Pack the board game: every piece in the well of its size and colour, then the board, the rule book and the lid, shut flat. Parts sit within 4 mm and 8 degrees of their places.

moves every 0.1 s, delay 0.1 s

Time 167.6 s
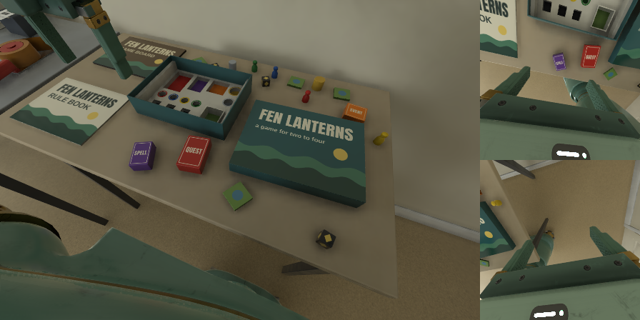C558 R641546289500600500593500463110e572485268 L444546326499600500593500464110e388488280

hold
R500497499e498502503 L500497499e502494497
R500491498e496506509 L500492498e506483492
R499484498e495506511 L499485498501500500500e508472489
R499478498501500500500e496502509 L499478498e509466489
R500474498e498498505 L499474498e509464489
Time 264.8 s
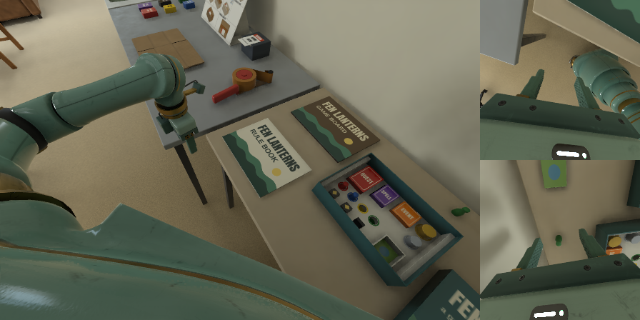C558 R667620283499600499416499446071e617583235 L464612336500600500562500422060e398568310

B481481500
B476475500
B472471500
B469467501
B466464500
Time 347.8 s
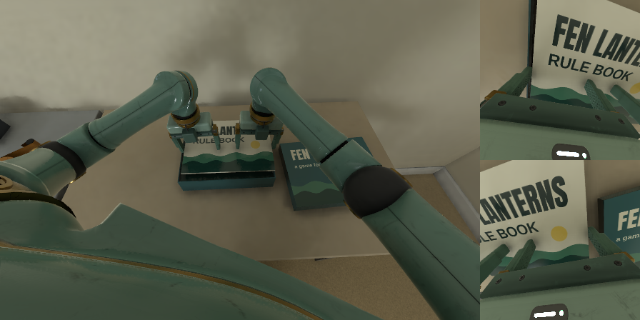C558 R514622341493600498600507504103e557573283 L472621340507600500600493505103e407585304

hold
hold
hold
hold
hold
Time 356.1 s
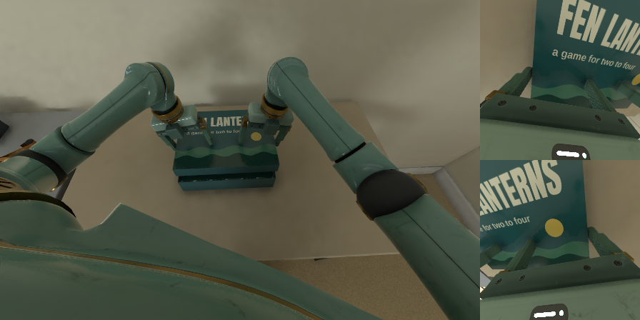C558 R516615341481598498598519504102e564574282 L468614338520598501598480506102e400584299

R494498496500500503500 L505498497
R495499490500501504500 L507497492
R497500486499501505500 L508497488499501499500
R496501487498500505500 L508498489498501500500
R494503491497500505500 L506499491497501500500
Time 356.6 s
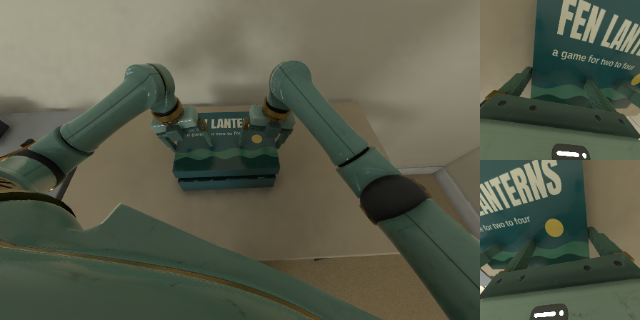C558 R517616338479598498598521503102e567576280 L468614336519598501598481505102e400583299

R491502492 L503500492
R489501492 L501501492
R490503494501500502500 L502505494501500497500
R492508496502500501500 L503512496502500496500e503516483
R493513498502500501500 L504517498503500496500e505521480
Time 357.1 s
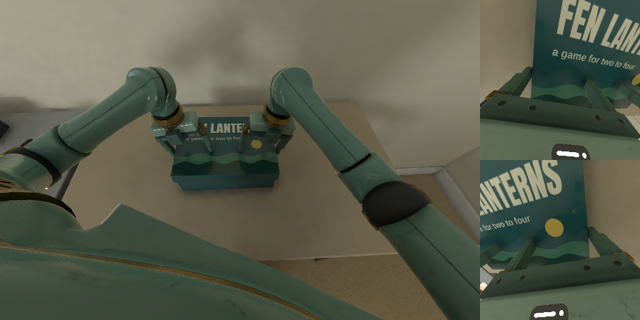C558 R516618335478598496598522503102e568578279 L468616333517599499598483505102e399582298

R493515498502500501500 L505518498503499496500e506520480
R494515499502500502500 L506518499e507518483
R494513499 L506515499501500497500
hold
hold
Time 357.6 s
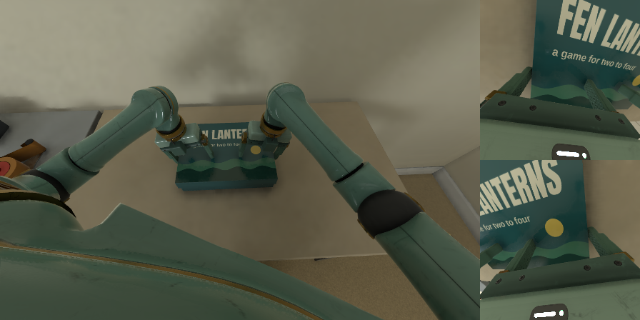C558 R516626335480598499598520503102e567582276 L468625333519598503598481505102e401591290

hold
R496500498 L503500499
R498500498500500503510 L500500498500500497510
R501500499 L498500498
R505499500 L495498499
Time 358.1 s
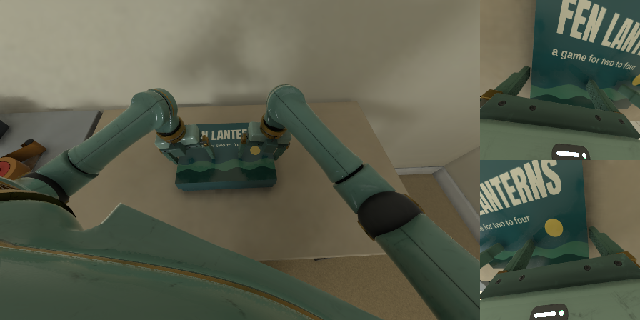C558 R516626335479598500598521504110e567582276 L468625332520598503598480505110e401591289

R507491500 L494491500
R507482499500500500500 L493482500
R511470500500500496500 L489470500500500504500e486475517
R517463500500500492500 L483462499499500508500e483464525
R522458501500500489500 L479457499499500511500e483454529
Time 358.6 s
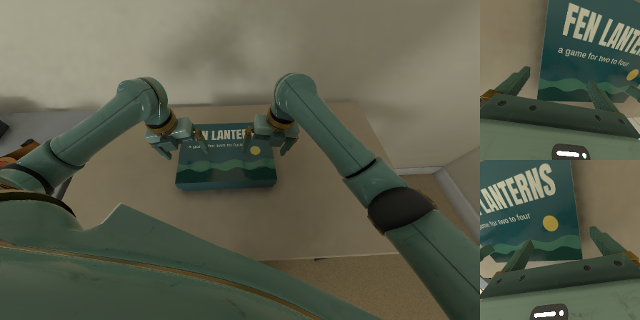C558 R521617335482598500598518504110e571580277 L463616332518598503598482505110e396585292

R523459501500500487500 L478458499499500512500e485452527
R519465501500500489500 L481465499499500510500e490460520
R514476500500500492500 L486476499499500508500
R507487500 L492487499
R503495500499500498500
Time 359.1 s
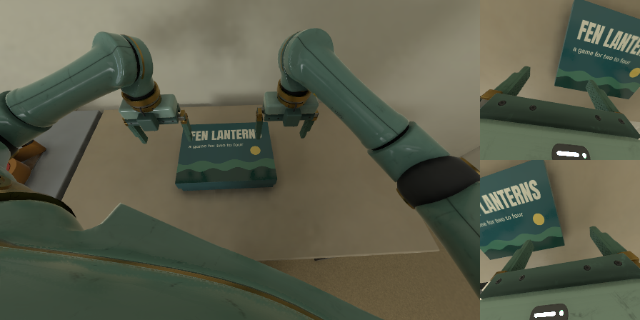C558 R530600335499600501600501504110e578565284 L454600332501600502600499505110e389564303

hold
hold
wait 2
L501499499
hold
hold
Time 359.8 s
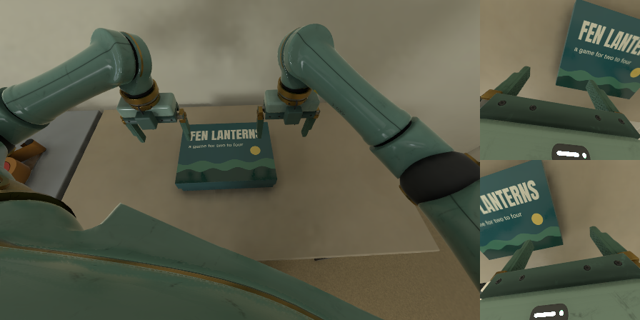C558 R530600335500600500600500504110e578564284 L454599331500600501600500505110e389563304

R500500499 L501500500
hold
hold
hold
hold
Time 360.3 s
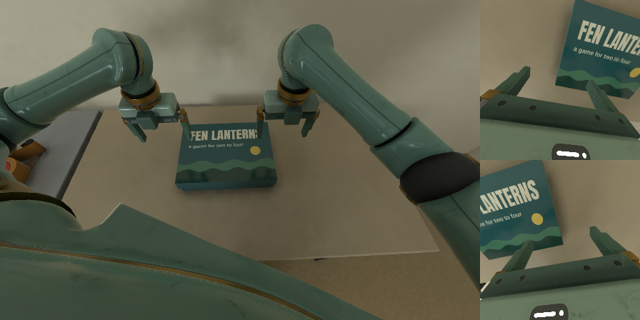C558 R530600335500600500600500504110e578564284 L454599332500600501600500505110e390563304

hold
hold
hold
hold
hold
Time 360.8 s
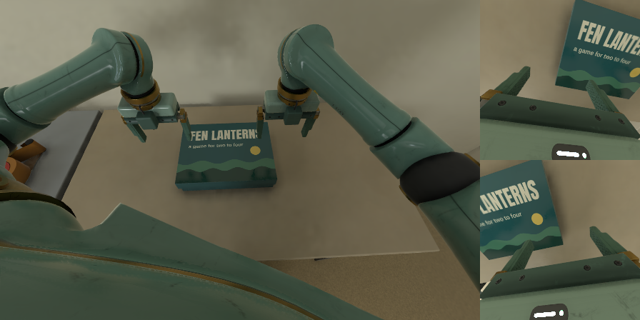C558 R530600335500600500600500504110e578564284 L454599332500600501600500505110e389563304

done
